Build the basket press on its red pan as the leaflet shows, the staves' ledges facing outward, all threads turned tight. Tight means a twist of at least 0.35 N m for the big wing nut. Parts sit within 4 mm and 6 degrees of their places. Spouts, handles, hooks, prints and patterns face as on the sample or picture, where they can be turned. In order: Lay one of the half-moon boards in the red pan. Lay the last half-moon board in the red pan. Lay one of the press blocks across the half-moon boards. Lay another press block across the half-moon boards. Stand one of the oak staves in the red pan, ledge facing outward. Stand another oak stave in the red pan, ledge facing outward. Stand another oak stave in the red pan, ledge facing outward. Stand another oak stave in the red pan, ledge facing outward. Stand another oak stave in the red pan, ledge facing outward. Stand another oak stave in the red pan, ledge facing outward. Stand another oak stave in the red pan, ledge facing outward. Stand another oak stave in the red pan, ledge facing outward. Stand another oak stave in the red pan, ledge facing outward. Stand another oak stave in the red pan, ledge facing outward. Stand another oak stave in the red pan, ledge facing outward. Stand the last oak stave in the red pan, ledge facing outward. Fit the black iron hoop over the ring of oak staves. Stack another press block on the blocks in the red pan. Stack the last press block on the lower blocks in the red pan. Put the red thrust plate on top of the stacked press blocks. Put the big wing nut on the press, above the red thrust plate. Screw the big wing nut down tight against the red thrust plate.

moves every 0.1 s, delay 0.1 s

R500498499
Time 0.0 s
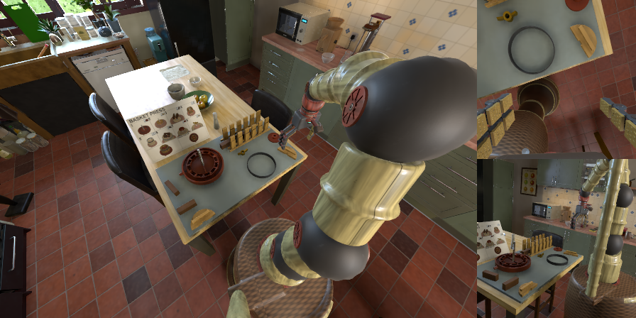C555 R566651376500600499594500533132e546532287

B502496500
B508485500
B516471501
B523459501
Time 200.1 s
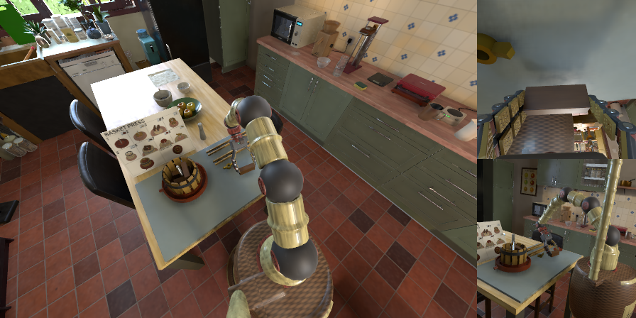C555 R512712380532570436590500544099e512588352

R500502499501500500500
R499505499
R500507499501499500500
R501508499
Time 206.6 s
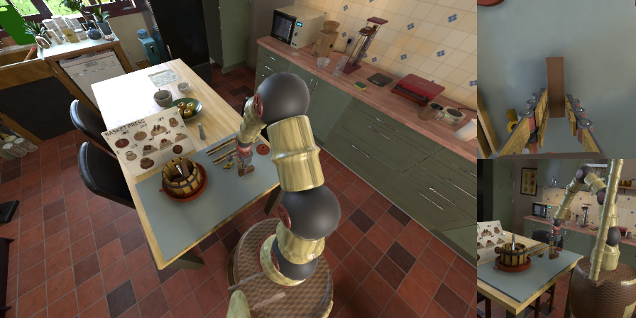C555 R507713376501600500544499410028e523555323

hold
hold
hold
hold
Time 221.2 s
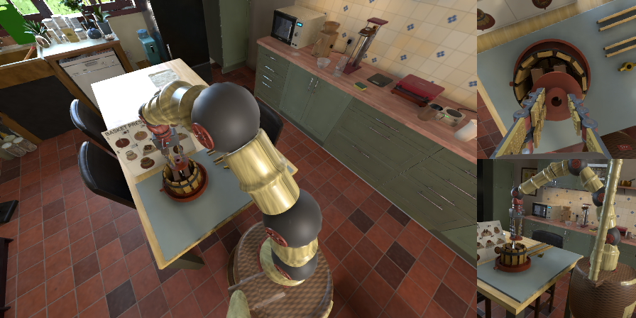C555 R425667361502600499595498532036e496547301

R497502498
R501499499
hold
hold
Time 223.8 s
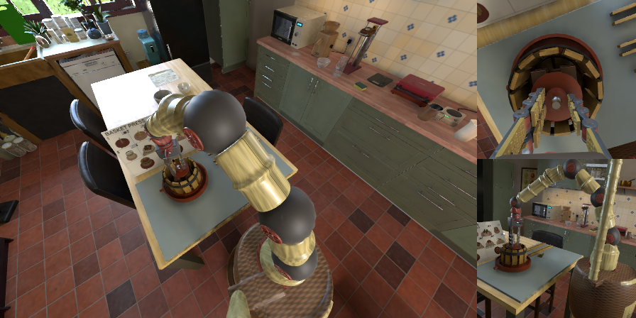C555 R424682360500600499595500532036e491553304

hold
hold
R502499499500500501510
R502499499500500500509
hold
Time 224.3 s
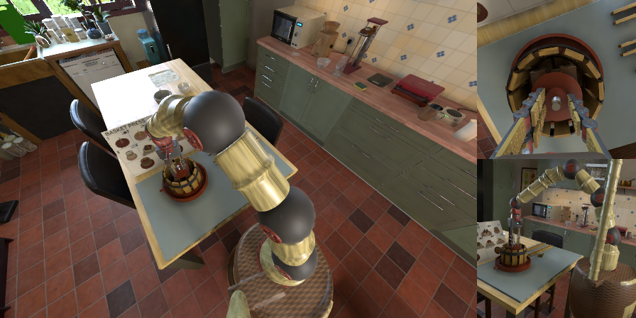C555 R424682360500600499595500532036e491553305

hold
R502498499500500501500
hold
R501494500
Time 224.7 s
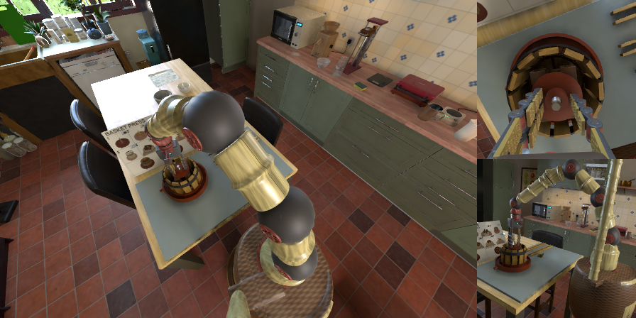C555 R424682360500600499595500532045e491553305

R501487500
R504478501500499500500
R512472503
R524474509500498500540
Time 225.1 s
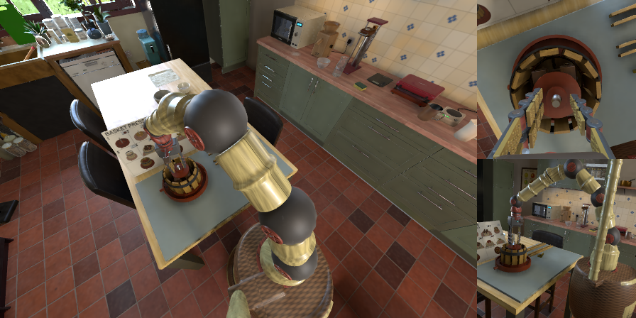C555 R425677361500600499595500533045e495550303

R538484515500496500540
R548496519500494500540
R551506520500494500540
R551511520500494499540
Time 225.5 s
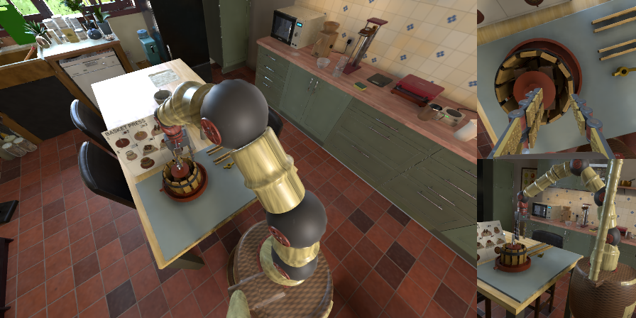C555 R440672368499600499592501538045e503546304

R550515520501494499540
R549517519501495499540
R549518519501495499533
R549521519500494499500
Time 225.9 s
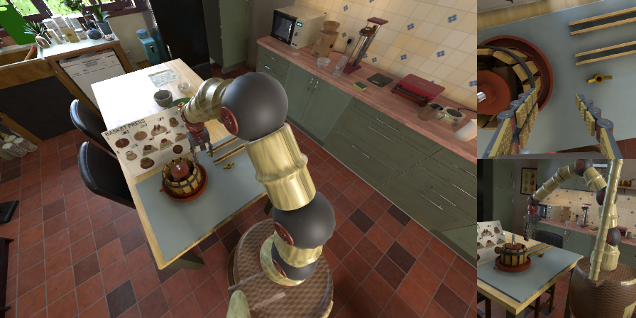C555 R460679376500600499589501546074e510546308

R547524519500494499500
R544530516500495499500
R539535514501496500500
R530538511501497500500
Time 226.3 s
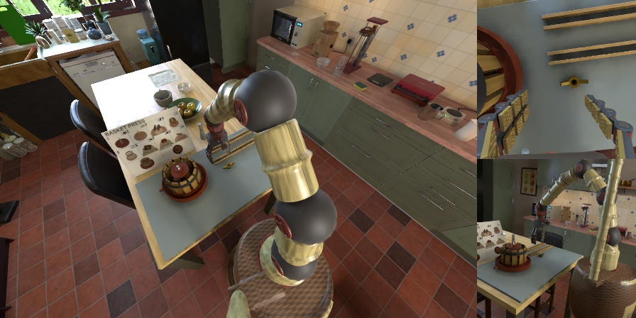C555 R478691384500600498585501553093e514551317

R520537507501498499500
R511531503
R505522500
R502511499
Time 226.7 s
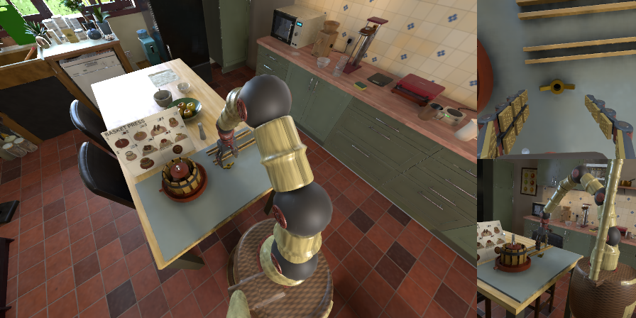C555 R486706386501600498584500555093e513557323

R501503499
hold
hold
hold
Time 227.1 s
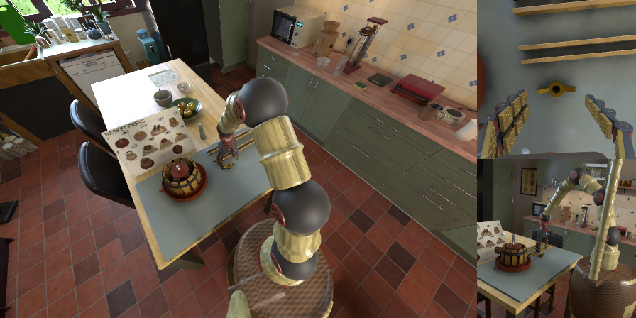C555 R486708387501600499584500555093e513558324

R501505500500499501500
R501511499
R501520499
R501523500500500500491
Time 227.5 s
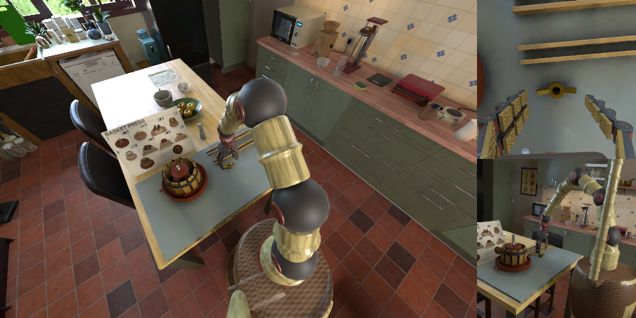C555 R486711387500600499583501555093e512561327

R501520499
R501513499
hold
R502501498
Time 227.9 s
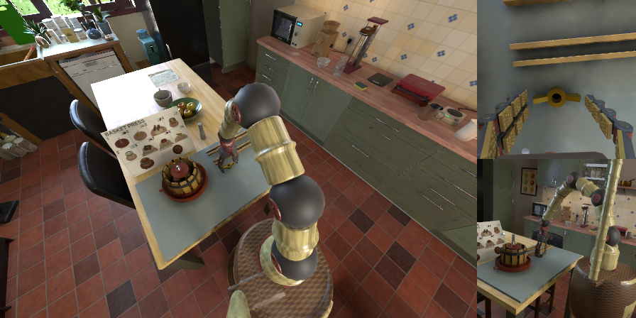C555 R486719386500600499583500555093e511565330

R502498499
R502499499500500500460
R501498500500500500460
R501498499500500500460
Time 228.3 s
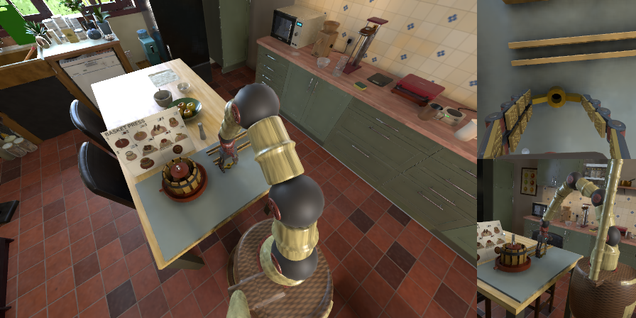C555 R486719386500600499583500555079e511565330

R501498499500500500490
R501498499500500501490
R501499499500500501490
hold
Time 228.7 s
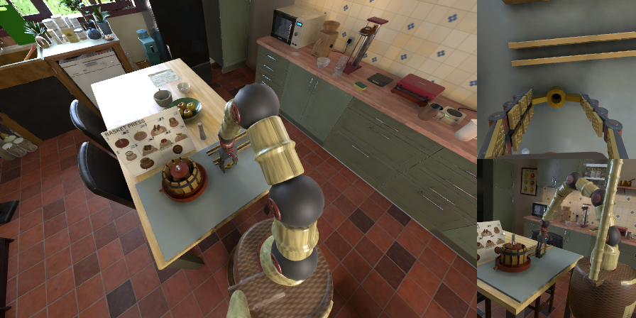C555 R486719386500600499583501555078e511565330

Re495499507
hold
hold
hold
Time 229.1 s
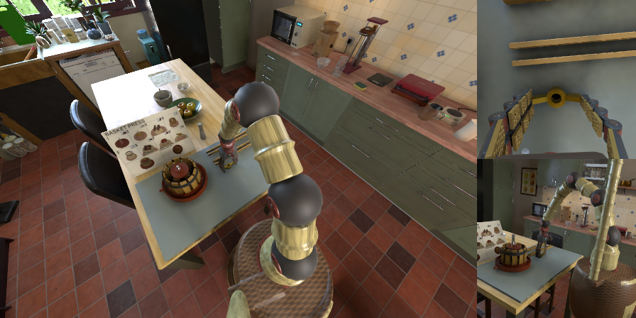C555 R486719386500600499583501555078e511564330

hold
hold
R501491500
R501482500
R499466499
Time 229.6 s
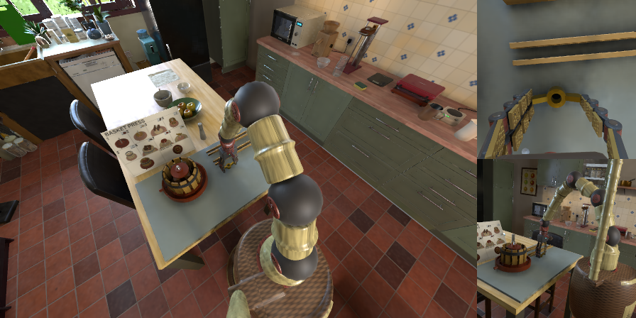C555 R486716386500600499583501555078e512562329

R497454497
R490447494
R482448491
R473452488
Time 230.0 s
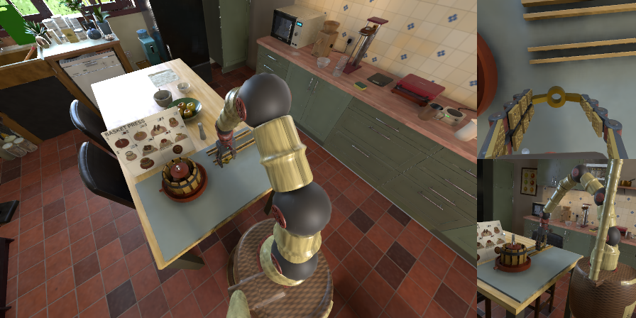C555 R481697384499600500583501555078e513552318

R467457485
R461462483500499500500
R458468481
R455472479
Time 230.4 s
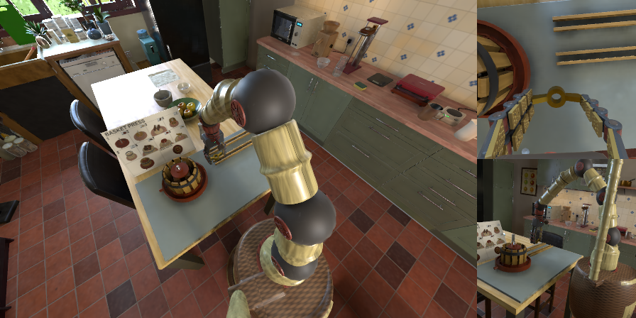C555 R466682378501600500583500556078e511546309

R454476478
R453478478
R453481478
R452483478499499501500
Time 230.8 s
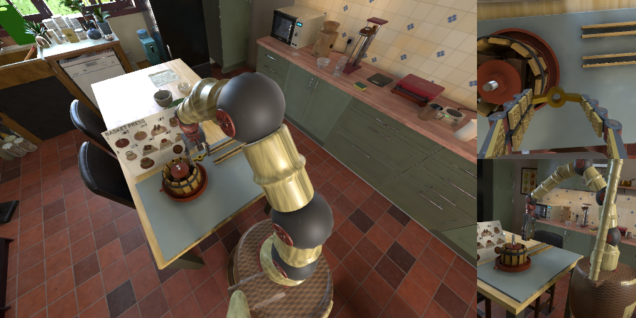C555 R446673369501600500583499556078e504545303

R453485478
R458487480
R466493483
R477499488
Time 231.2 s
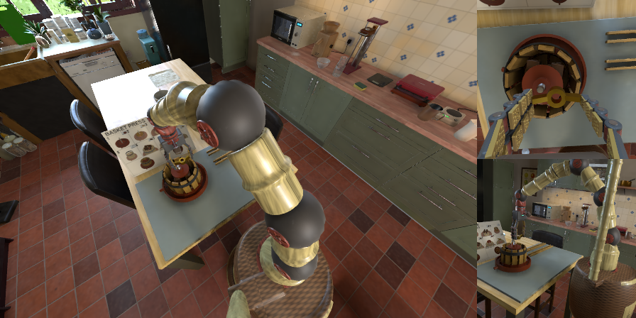C555 R429669361501600499582500557078e498547301

R487502493
R496502497
hold
hold
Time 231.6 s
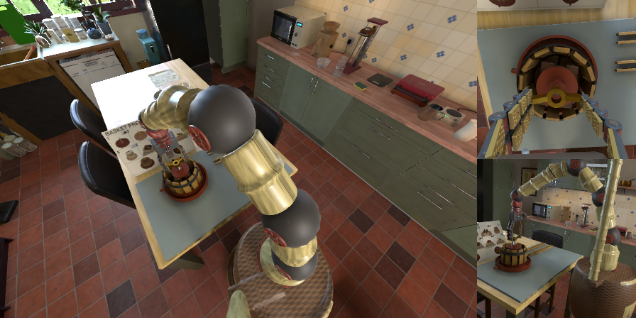C555 R425670359500600499582500557078e495548301

hold
hold
R501501499
R502504499
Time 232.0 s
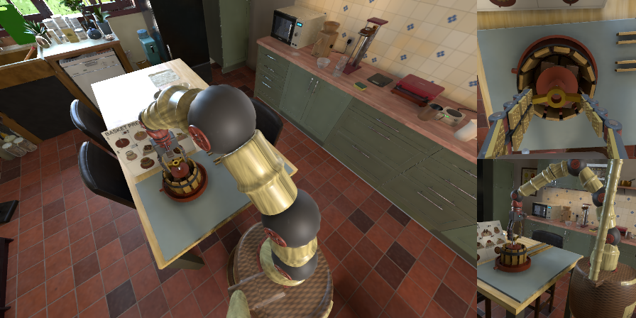C555 R425671359500600499582500557078e495548301

R502505499
R502505499501500500500
R502505499
R502504498
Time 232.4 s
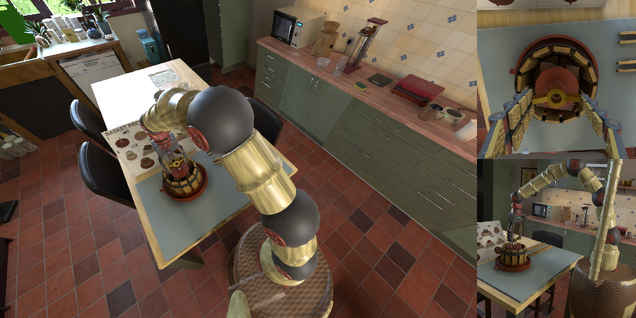C555 R425674359500600500582500557078e494549301

R502501499500500500500
hold
hold
R501499498500508500500
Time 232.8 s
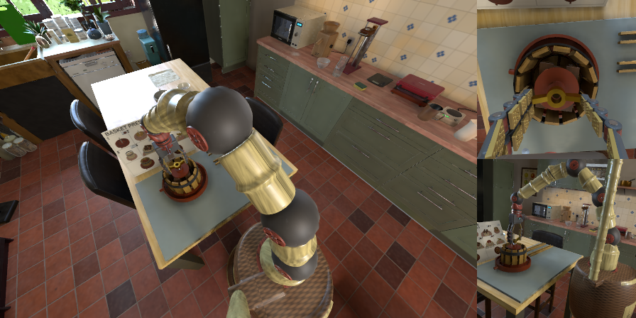C555 R425674359500600500582500557078e494549302

R501499498500518500500
R500499498500528500500
R500499498500536500500
R499499498500542500500
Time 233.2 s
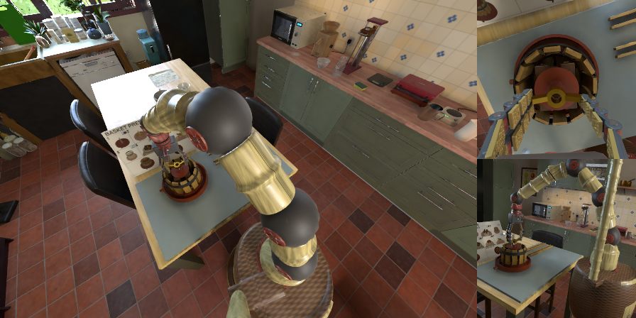C555 R424674359501600500597499523078e494549301

R499499499499546500500
R499499499499548500500
R499499500499548499500
R499499500499548499500
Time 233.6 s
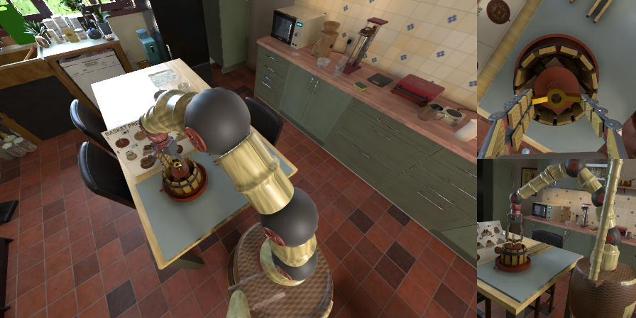C555 R423674359501600500590499457078e493550302

R500499501499548499500
R500499501499548499500
R501499501499548499500
R501499501499549499500
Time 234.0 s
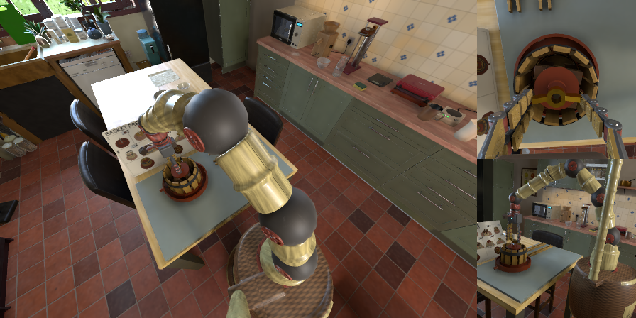C555 R422675360501600500542499409078e492550302

R502499501499548500500
R502499501499544500500
R503499501499540500500
R503499500499533500500
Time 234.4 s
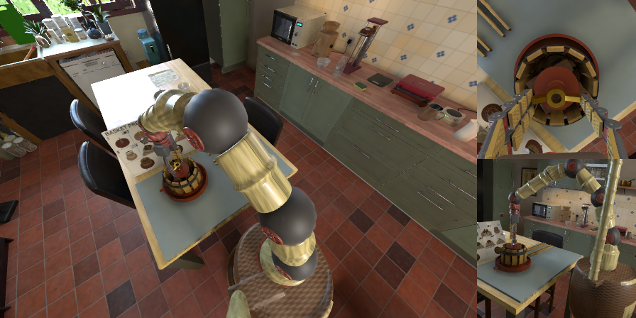C555 R422675361501600500479500402078e492551303

R503499500499524500500
R503499499499513500500
hold
hold
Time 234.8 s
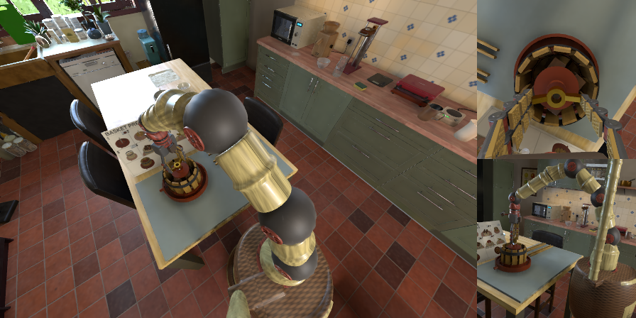C555 R423675361501600500457500410078e492551303

R502500498499500500515
hold
hold
hold
hold
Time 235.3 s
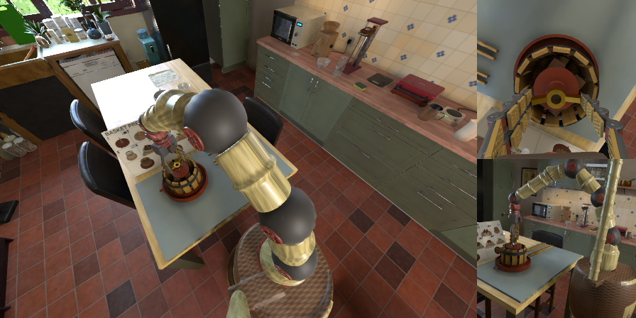C555 R423675361501600499457500410086e492551303

hold
hold
hold
R514497498
R525497498
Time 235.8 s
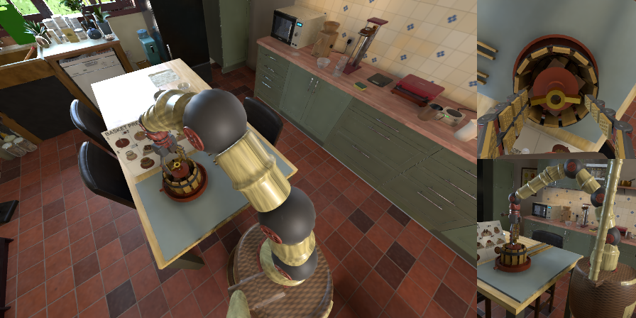C555 R423675361501600499457499410093e493551303

R526497503
R518498508
R508499510
R499500508
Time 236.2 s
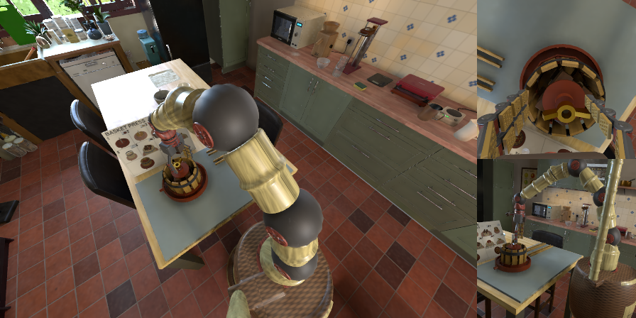C555 R431675363500600499457499410093e496549304

R491499504500498500500
R486498501500496500500
R481498505500492500500
R477498512500489500500
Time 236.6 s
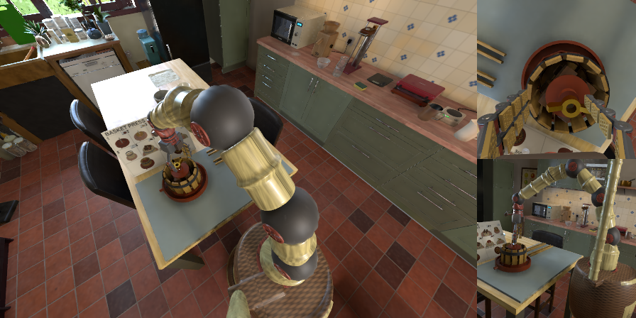C555 R427675365501600498461499408093e492552306

R478498520500488501500
R484499525500488501500
R493499527501487501500
R502498525501487501500
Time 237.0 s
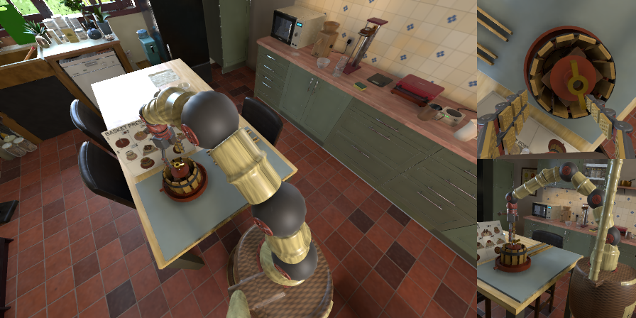C555 R419675374502600498478498402093e487558312

R511498521501488501500
R516498516500488501500
R520498509500487500500
R521498501501487500500
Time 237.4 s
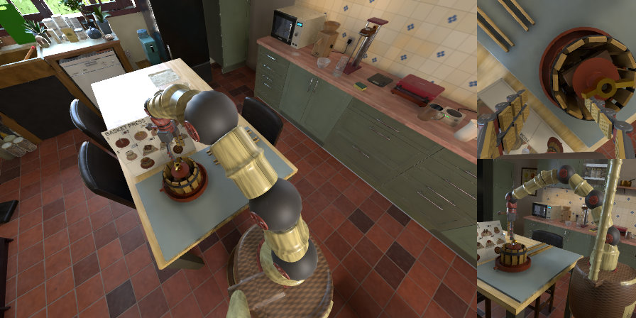C555 R422676382501600498497498400093e489559315

R520499491501487500500
R517499483500487500500
R511499477500487500500
R503498474500487500500
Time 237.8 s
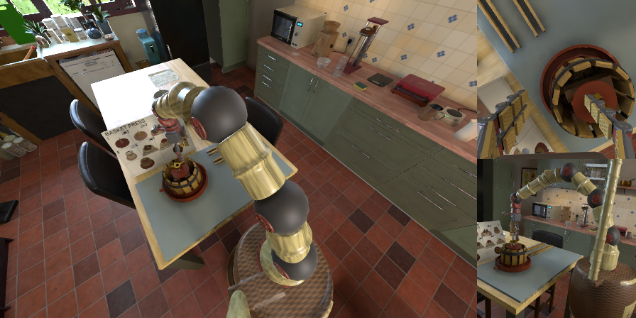C555 R429676378501600499516499401093e493554311

R495499472500487500500
R487499473500487500500
R479499478500487500500
R474499483499487500500
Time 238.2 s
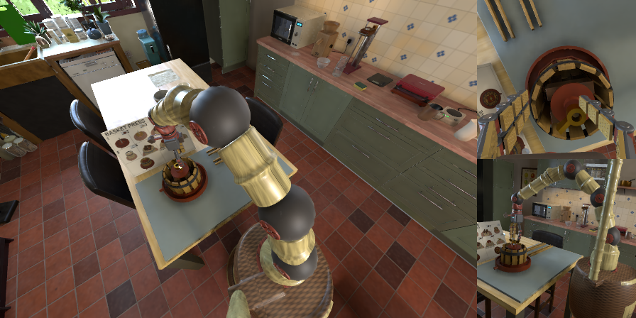C555 R425676368501600499534499406092e491553306

R470499490499488500500
R470498498500488501500
R473499505500488501500
R478498512500487501500
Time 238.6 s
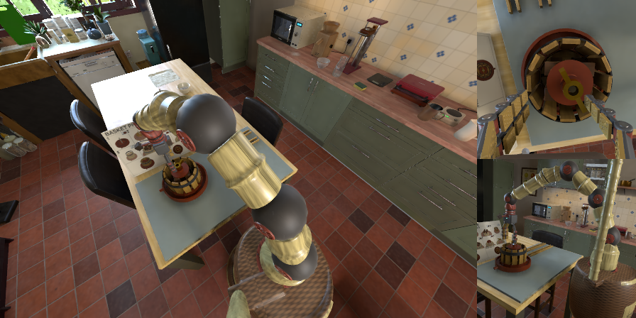C555 R413676365502600499551498414093e485557307

R484498518500487501500
R491498522500488501500
R501499521500488501500
R508499519500487501500
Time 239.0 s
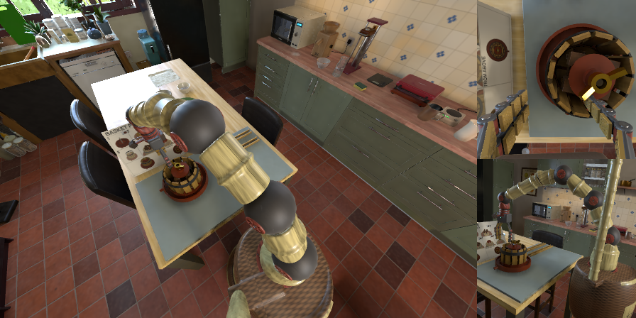C555 R407677373502600499566498425093e481563313

R516498513501487501500
R521498507501487500500
R524498498501487500500
R523498490500487500500
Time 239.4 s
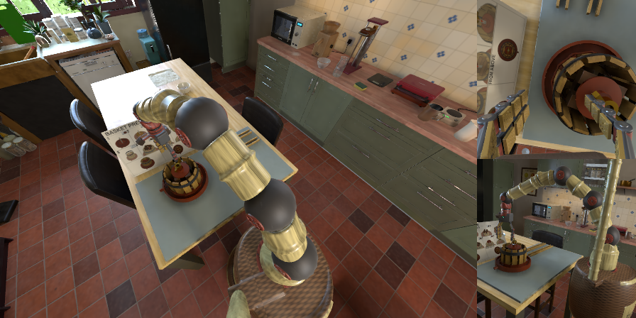C555 R413677377501600499579499439093e485561313

R520499482500487500500
R516499476500487500500
R509499471500487500500
R502498467500487500500
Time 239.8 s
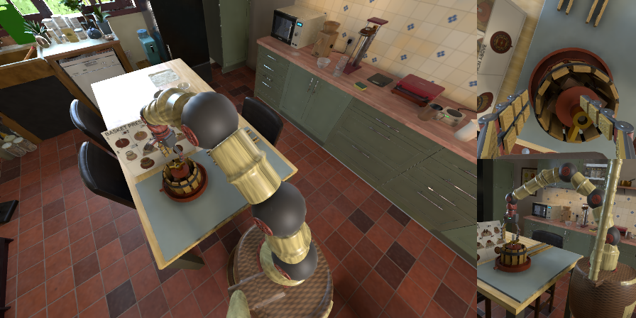C555 R420677370500600500589499455092e489555307

R493498468500487500500
R486498470499488500500
R480499476499488500500
R476499483499488500500
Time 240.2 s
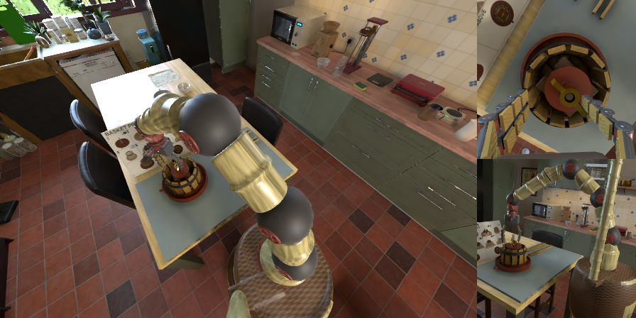C555 R416677358500600500596500472093e487553302

R475499493499488500500
R475498501500487500500
R479499508500487501500
R485499513500487501500
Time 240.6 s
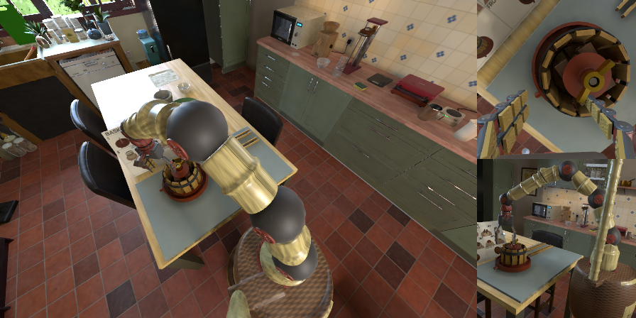C555 R406677356501600500600499491093e481558304

R494498517500488501500
R502498519500488501500
R511498518500487501500
R518498515500487500500
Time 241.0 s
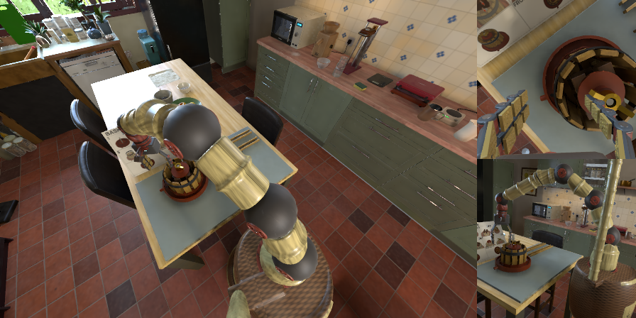C555 R403677363501600499600499509093e481561308

R524498508501487500500
R527499501501487500500
R529499491500487500500
R527498484500487500500
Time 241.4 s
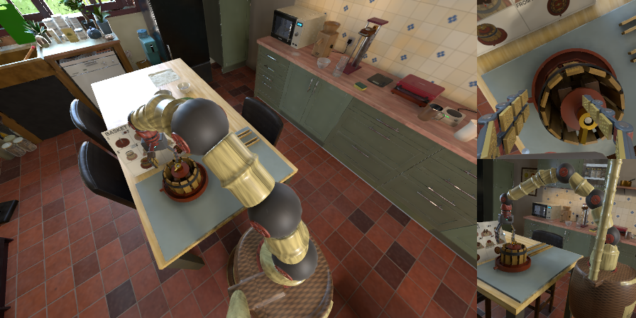C555 R412678366500600500596500528092e486557307

R523498477500487500500
R517498472500487500500
R510499468500488499500
R503498467500488499500
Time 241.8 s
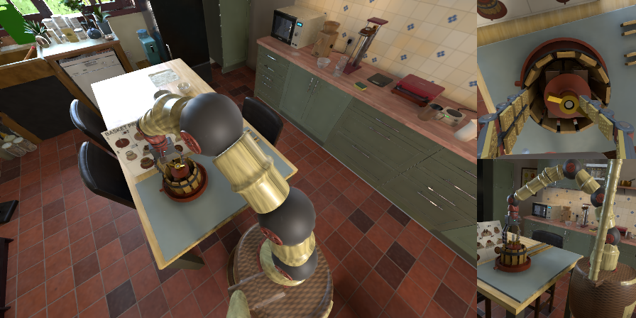C555 R420678356500600500589500546092e492551300

R494499470499488500500
R487499475499487500500
R482499483499487500500
R480499490500487500500
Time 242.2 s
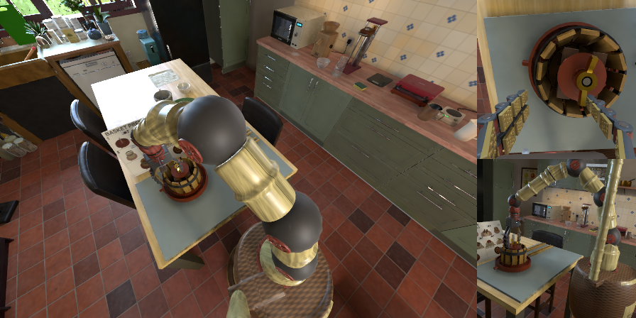C555 R417678345500600500579500562093e489550296

R480499499500488500500
R482499506500488500500
R488498514500487501500
R495498519500487501500
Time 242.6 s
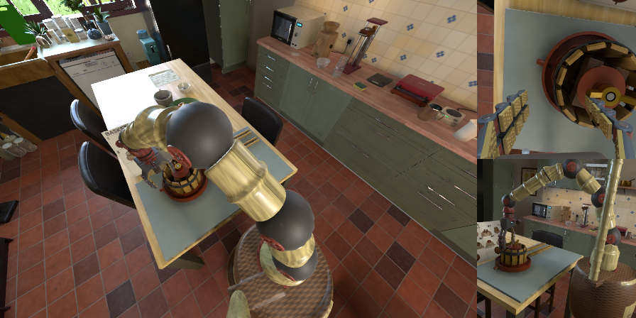C555 R409678346501600500566500575093e485554299

R504498521500487501500
R512498521500487501500
R520499518500487500500
R525499514500488500500
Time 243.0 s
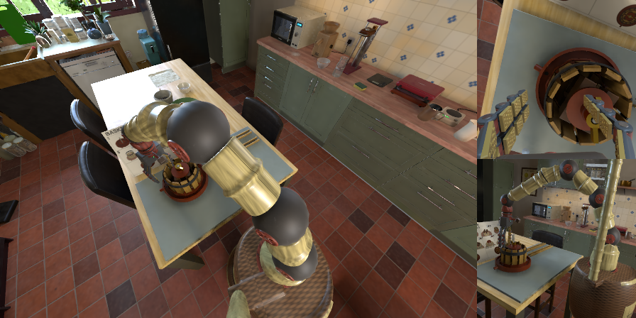C555 R411678355500600499551501586092e486555302

R524499507500490500500
R520498502501492500500
R514498506501496500500
R511498511
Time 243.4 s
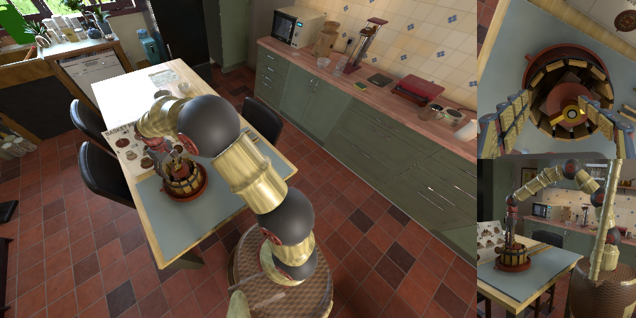C555 R419679357500600499538501592092e490553303

R516497509
R521497503500500499500
R517496498500500499500
R508497497
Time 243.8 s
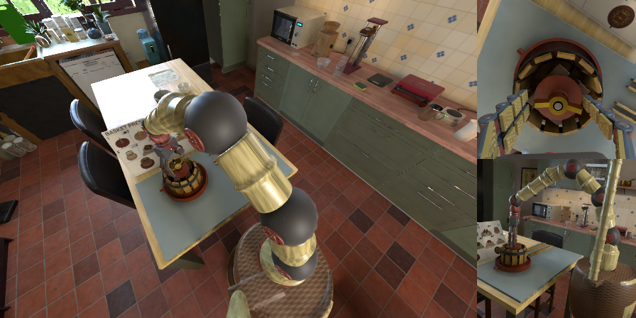C555 R425678360500600499538501592093e494551303

hold
hold
hold
hold
